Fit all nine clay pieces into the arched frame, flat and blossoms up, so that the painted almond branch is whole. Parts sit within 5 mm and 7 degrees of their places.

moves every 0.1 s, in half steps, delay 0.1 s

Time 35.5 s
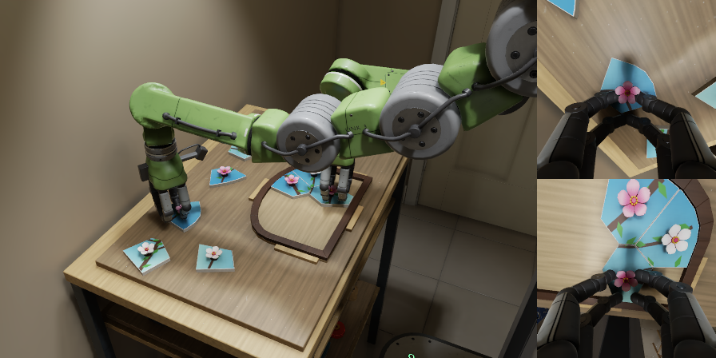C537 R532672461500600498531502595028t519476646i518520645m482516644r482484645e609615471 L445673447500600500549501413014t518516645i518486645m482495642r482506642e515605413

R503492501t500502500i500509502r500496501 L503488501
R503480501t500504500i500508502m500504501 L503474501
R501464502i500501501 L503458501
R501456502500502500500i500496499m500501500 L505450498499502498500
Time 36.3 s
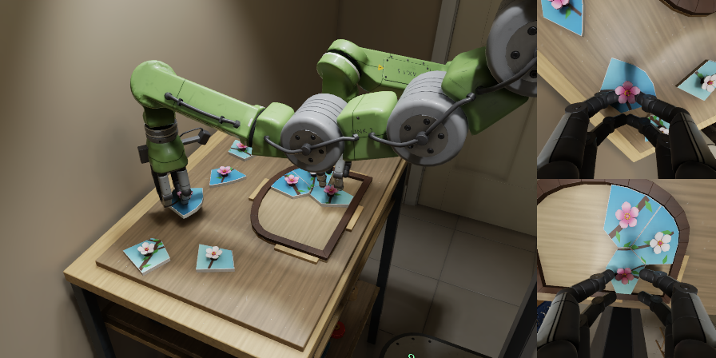C537 R530663464500600499537501593034t519476647i518525647m482524646r482477646e606611471 L448662447500600501538501408014t518515646i518486645m482495643r482506642e517605413

R425498563500546500500 L585500500499596498500
R419498570501550502500 L594500500499606498500
R418498571503550501500 L596498500499610498500
R418498571503550501500 L598500499497610499500
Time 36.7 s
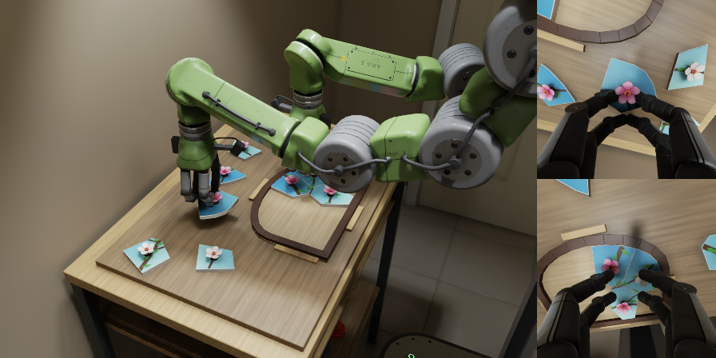C537 R514663476500600498564501577033t519476647i518525646m482524646r482477646e591610474 L465662447499600500473500404014t518515646i518486645m482495643r482506642e531613409

R416498572503552501500 L598500499497608499500
R416498572502552504500 L597500501499608498500
R419498568502550504500 L592500501499606498500
R423498564503546501500 L590500500499600498500
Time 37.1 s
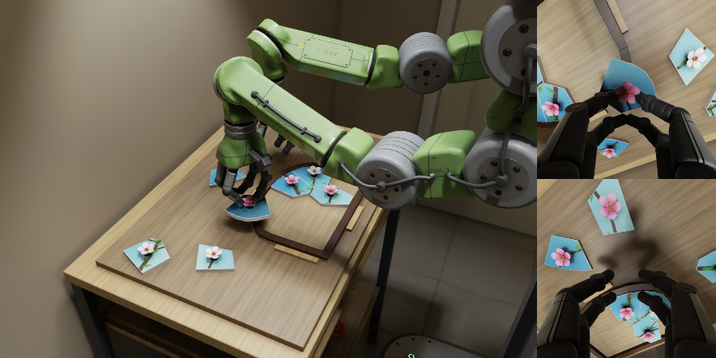C537 R496663492501600499588500548033t519476647i518525646m482524646r482477646e572606480 L485662447499600500412499453014t518515646i518486645m482495643r482506642e547617404

R438502553503538501500 L574504498499582498500
R455506537502528504500 L554510498499560498500e533496481
R477516521502516504500 L532518499500536500500e519498489
R491522508502508504500 L515522500500516500500
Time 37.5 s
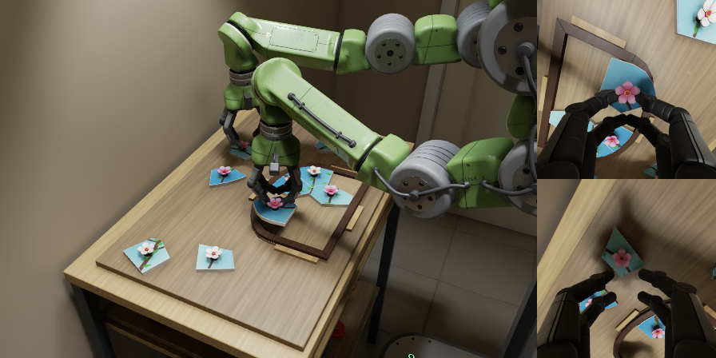C537 R482663503501600500598499521033t519476647i518525646m482524646r482477646e557599487 L500663447499600500401499512014t518515646i518486645m482495643r482506642e559617398

R500522500 L506522499
R500514500501500502500 L503516501
R502510499 L502508499
L502502499
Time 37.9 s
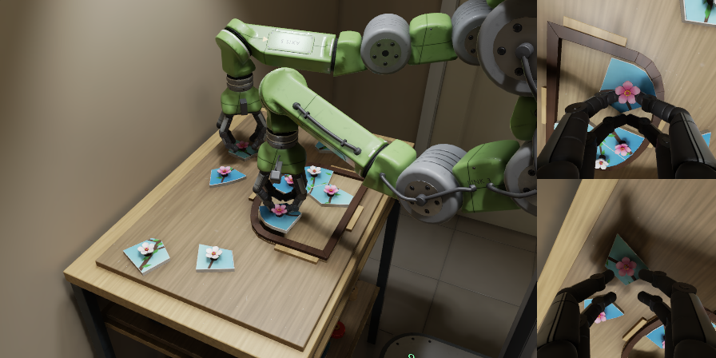C537 R481668505500600500598500518033t519476647i518525646m482524646r482477646e556600487 L502668447499600500402499519014t518515646i518486645m482495643r482506642e560618397

L502500499
hold
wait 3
L500498500
hold
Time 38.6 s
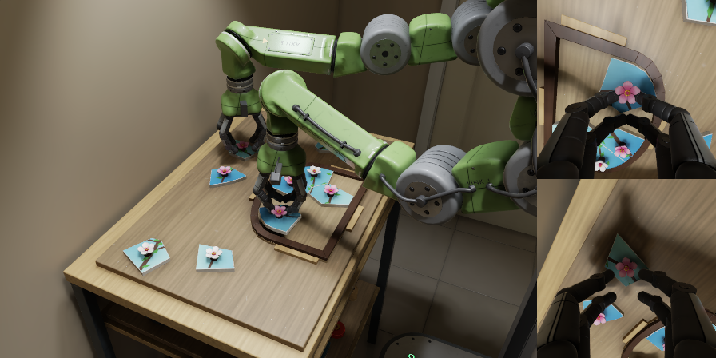C537 R481668505500600500598500518033t519476647i518525646m482524646r482477646e556600487 L502668447499600500402499519014t518515646i518486645m482495643r482506642e560619397

hold
hold
R504500498 L504500498
R502504499 L504502500
R502508499 L504504500
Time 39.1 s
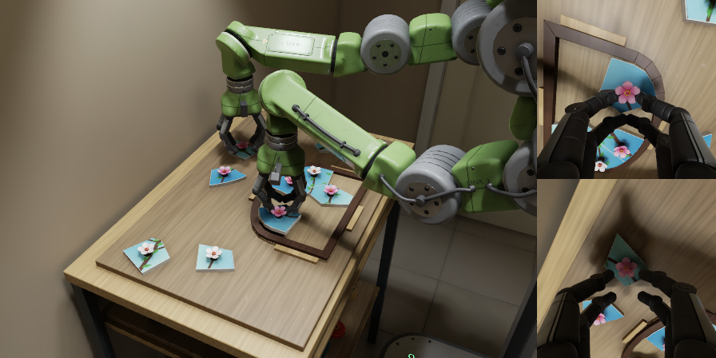C537 R481669505500600500598500518033t519476647i518525646m482524646r482477646e556600487 L502668447499600500402499519014t518515646i518486645m482495643r482506642e560619397

R503510501 L502504499
R504512500 L502506499
R504510498 L500506500
R502508499 L499506498
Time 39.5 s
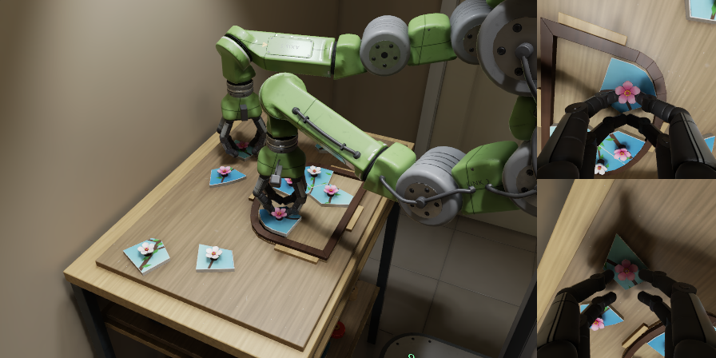C537 R481671505500600500598500518033t519476647i518525646m482524646r482477646e556601487 L502670448499600500402499519014t518515646i518486645m482495643r482506642e560619397

R502508499 L498506496
L499506498
L502504499
L502502499
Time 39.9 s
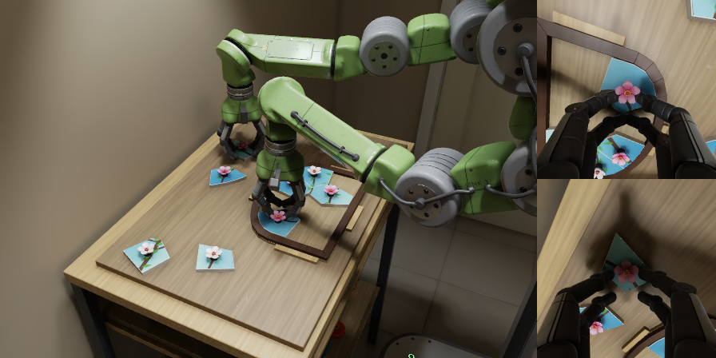C537 R481673505500600500598500518033t519476647i518524646m482524646r482477646e555601487 L501671447499600500402499519013t518515646i518486645m482495643r482506642e560620397

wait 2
Rt500506500i500495500m500495500r500505500 Lt500491497i500512496m500508497r500492497
Rt500511500i500489500m500489500r500511500 Lt500499500i500501500m500501500r500499500
Rt500511500i500489500m500489500 Lt500501500i500499500m500499500r500501500
Rt500503499i500495499m500496499r500505499 Lt500502500i500498500m500499500r500501500
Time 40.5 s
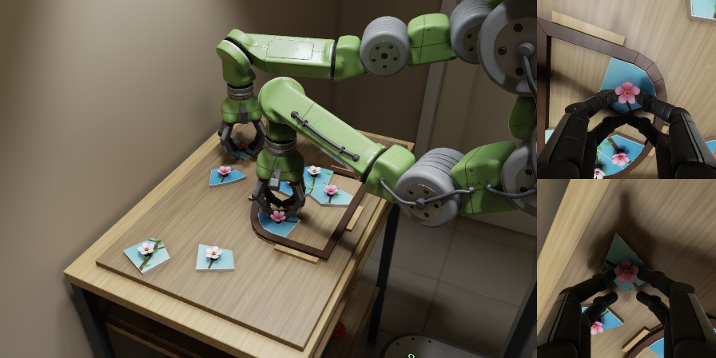C537 R481673505500600500598500518023t519481647i518520646m482520646r482481647e555601487 L501671447499600500402499519014t518516646i518485646m482494643r482507643e560620397

Rt500507496i500488495m500490495r500510495 Lt500502500i500498500m500498500r500502500
Rt500514493i500479490m500482491r500518491 Lt500503500i500497500m500498500r500502500
Rt500517492i500476489m500480490r500520490 Lt500508500i500492500m500488501r500511501
Rt500514494i500481491m500490495r500510495 Lt500510500i500490501m500486502r500512502
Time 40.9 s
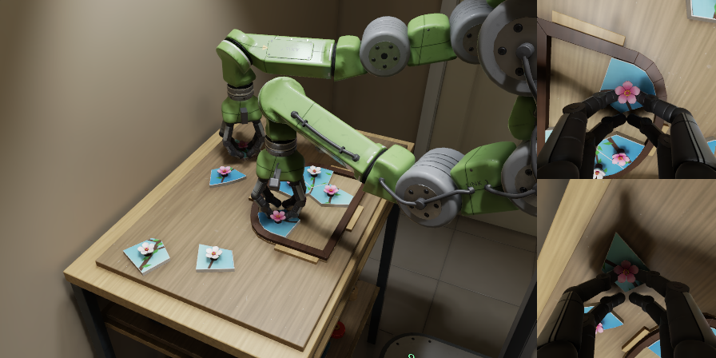C537 R481673505500600500598500518015t519485646i518516646m482507642r482493642e555601487 L501671447499600500402499519018t518518646i518483645m482492643r482509643e560620397

Rt500510497i500488496m500497500r500503500 Lt500510501i500490502m500487503r500512503
Rt500508498i500491497m500500501r500501501 Lt500507501i500491502
R502492499r500501500 L502494499t500502501i500495502m500496501r500505501
R502478499t500508497m500498499 L502482499t500499500i500501501m500501500r500499500
